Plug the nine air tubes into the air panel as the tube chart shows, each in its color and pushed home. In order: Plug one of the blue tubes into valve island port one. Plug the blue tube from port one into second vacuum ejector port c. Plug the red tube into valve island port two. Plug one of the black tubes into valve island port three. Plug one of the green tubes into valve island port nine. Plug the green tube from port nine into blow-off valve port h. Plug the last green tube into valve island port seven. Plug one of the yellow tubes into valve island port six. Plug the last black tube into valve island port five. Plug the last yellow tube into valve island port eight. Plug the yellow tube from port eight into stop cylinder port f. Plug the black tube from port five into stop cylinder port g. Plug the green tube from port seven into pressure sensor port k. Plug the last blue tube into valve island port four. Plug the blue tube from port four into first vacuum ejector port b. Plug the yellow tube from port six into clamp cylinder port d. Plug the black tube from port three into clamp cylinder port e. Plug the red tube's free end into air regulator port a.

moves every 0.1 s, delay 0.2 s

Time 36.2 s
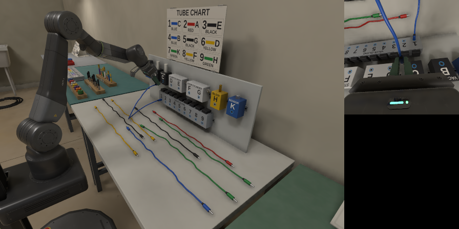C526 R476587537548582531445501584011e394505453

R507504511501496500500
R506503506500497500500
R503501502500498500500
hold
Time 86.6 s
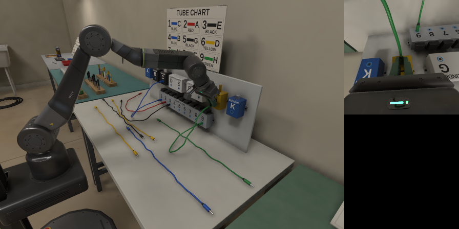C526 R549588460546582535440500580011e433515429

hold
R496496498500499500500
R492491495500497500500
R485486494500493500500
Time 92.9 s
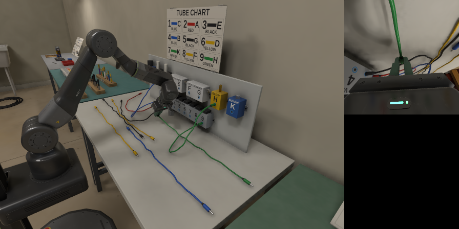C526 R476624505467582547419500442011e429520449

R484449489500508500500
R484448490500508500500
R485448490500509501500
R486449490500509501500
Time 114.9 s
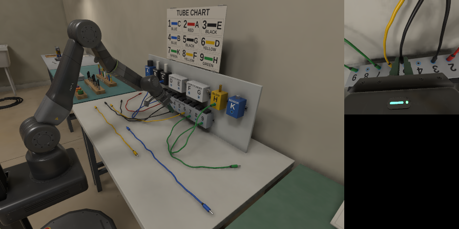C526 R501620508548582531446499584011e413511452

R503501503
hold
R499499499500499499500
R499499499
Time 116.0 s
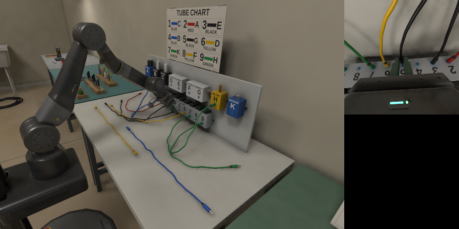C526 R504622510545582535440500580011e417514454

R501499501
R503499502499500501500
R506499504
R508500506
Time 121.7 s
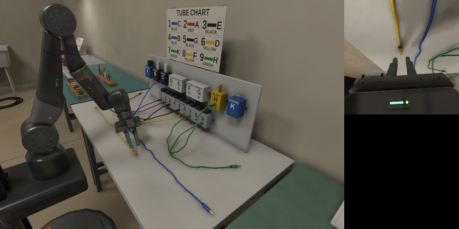C526 R460628427534582454580500559022e400500434

R499517500
R499513500
R499508499
R499504499
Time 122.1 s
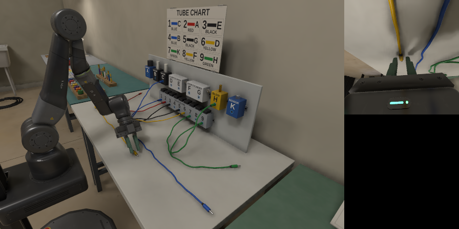C526 R460635427534582454580500560022e407503438

hold
hold
R500499500500500500478
hold
hold
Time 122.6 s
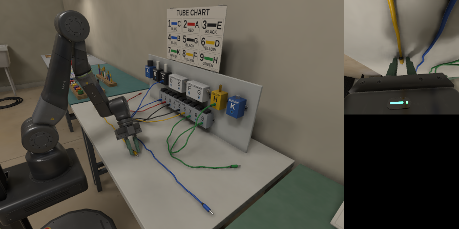C526 R460636426534582454580500560022e409504439

hold
hold
hold
hold
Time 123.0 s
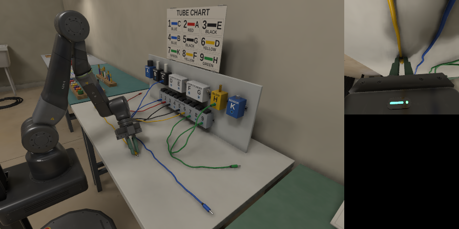C526 R460636427534582454580500560011e409504439

hold
R500491500500497500500
R502481501500494500500
R509473507500490500500
R519468514500486500500
R530467521500484500500
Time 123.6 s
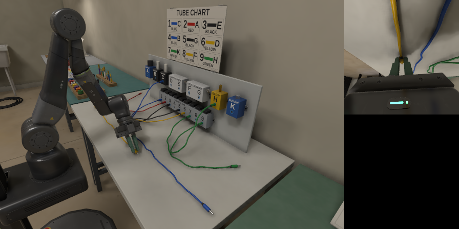C526 R460632427536582455577500564011e405502436

R537468526500483500500
R541470529500482500500
R541471529500481499500
R540472529500481499500
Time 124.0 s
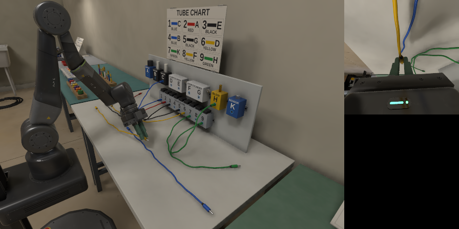C526 R472619436545582465561501579011e397498430

R538475528500481499500
R536480527500481499500
R533485526500481500500
R531491524500481500500
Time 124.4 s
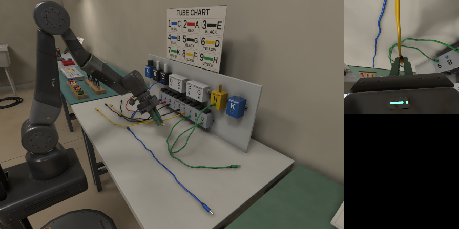C526 R489607449553582479536501593011e398498430

R529497523501481500500
R526503521501481499500
R523508519500481499500
R521513518500481500500
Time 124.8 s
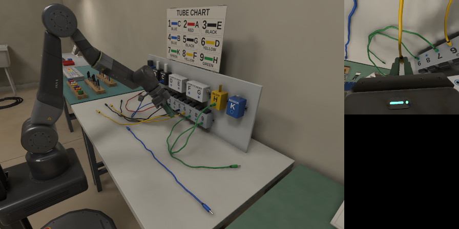C526 R502603458557582493512501599011e403501432

R519517517500480500500
R517520516500480500500
R517520516500481500500
R517519516500482500500
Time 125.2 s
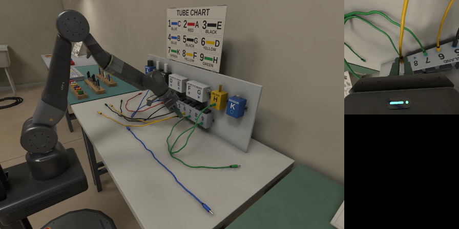C526 R513609468556582512479500598011e412505436

R517517516500482500500
R516515515500484500500
R515512514500486500500
R511507511500490500500
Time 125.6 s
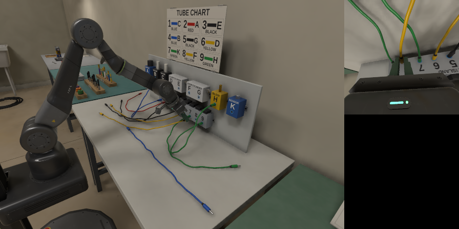C526 R521618475551582526454500589011e422511439

R507503506500493500500
R502501503
hold
hold
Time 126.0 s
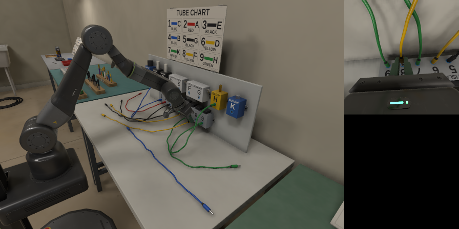C526 R526622480546582534440500580011e429516441

hold
hold
hold
hold
hold
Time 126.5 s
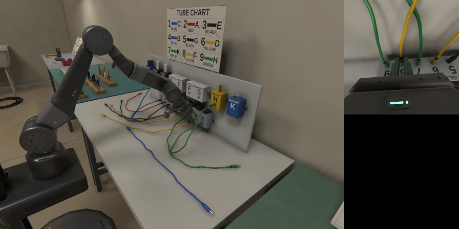C526 R527622481546582534440500580011e429516441

R501499501501500499500
R504499503501500498500
R506499504
R507499506
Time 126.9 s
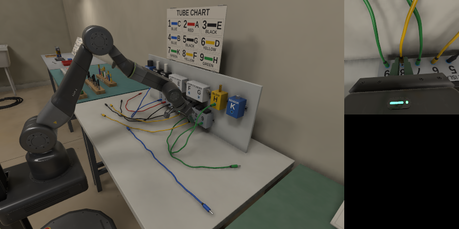C526 R527622481546582535439500580011e429516441

R508499506
R509499507
R509499506
R510499507
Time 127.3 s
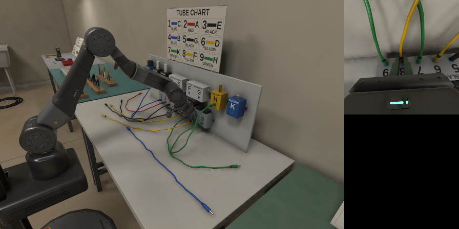C526 R530622483546581535439500580011e431518442

hold
hold
R502500501
R499500499
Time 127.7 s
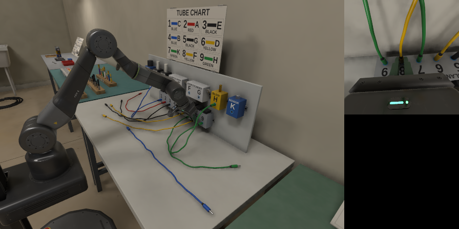C526 R531622484546582535439500580011e432519443

R498500499
hold
hold
R499500499500500500511
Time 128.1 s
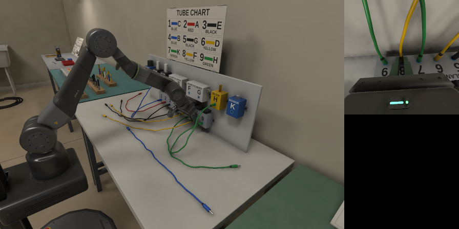C526 R531622484547581535439501580011e432518443

hold
hold
hold
hold
hold
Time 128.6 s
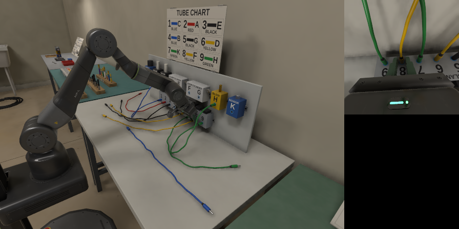C526 R531622484547581535440501580022e432518443

R496496498
R492491496500497500500
R484485493501493500500
R475481491500490500500
R464483493500487500500
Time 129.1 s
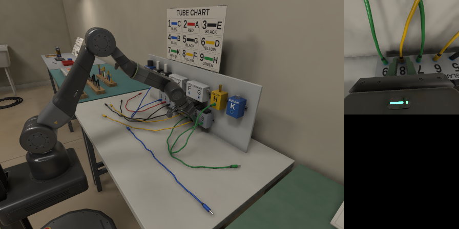C526 R529621483546581536438501579022e430517441

R455489498500484500500
R448497502500483500500
R444501505500483501500
R443503506500482501500
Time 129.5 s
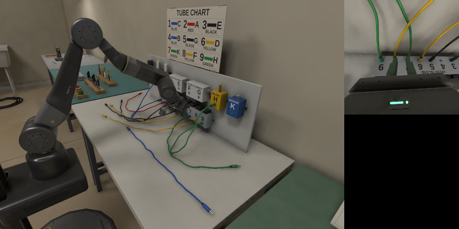C526 R515614480539581544425500566022e421509435

R443504507500482500500
R442504507500482500500
R441504506499482501500
R442504506499482501500
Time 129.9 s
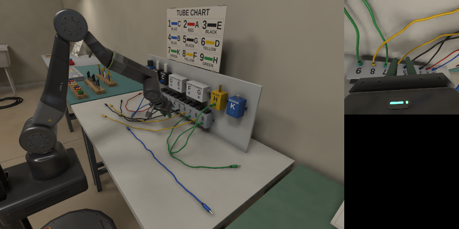C526 R491615482527581553410501544022e411503431

R443504506500482501500
R444504507500482501500
R445504509500482501500
R448504511500482500500
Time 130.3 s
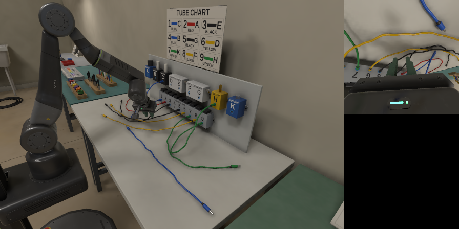C526 R466617485512581557402501519022e401499429

R451504512500482500500
R454505515500481501500
R456505517500481501500
R458505518499482500500
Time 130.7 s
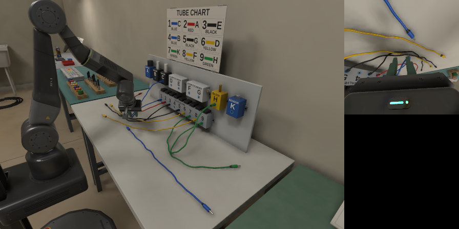C526 R444619489496581558400501493022e394497428

R461504520500482500500
R463504522500481500500
R465505523500481501500
R466505523500481501500
